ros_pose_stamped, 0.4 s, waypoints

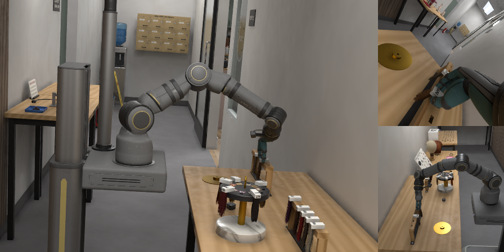R 548 116 120, 6 6 -100, 0 100 6, 21, tips 13 22 105, 18 55 105, 3 55 105. Base. Camera 89 -1733 594, 9 98 -19, 99 -7 8
pose: {position: {x: 0.5483, y: 0.1161, z: 0.1196}, orientation: {x: 0.000, y: 0.999, z: 0.032, w: 0.028}}
gripper: {position: 0.0206}
thumb: {thumb_x: 0.0131, thumb_y: 0.0218, thumb_z: 0.1046}
index: {index_x: 0.0180, index_y: 0.0548, index_z: 0.1054}
middle: {middle_x: 0.0032, middle_y: 0.0554, middle_z: 0.1051}
base: {forward: 0.0000, left: 0.0000, turn_left: 0.000}

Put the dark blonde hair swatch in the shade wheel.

pose: {position: {x: 0.5486, y: 0.1156, z: 0.1198}, orientation: {x: 0.000, y: 0.999, z: 0.026, w: 0.027}}
gripper: {position: 0.0009}
thumb: {thumb_x: 0.0132, thumb_y: 0.0276, thumb_z: 0.1038}
index: {index_x: 0.0180, index_y: 0.0498, index_z: 0.1054}
middle: {middle_x: 0.0033, middle_y: 0.0520, middle_z: 0.1051}
base: {forward: 0.0000, left: -0.0001, turn_left: 0.000}
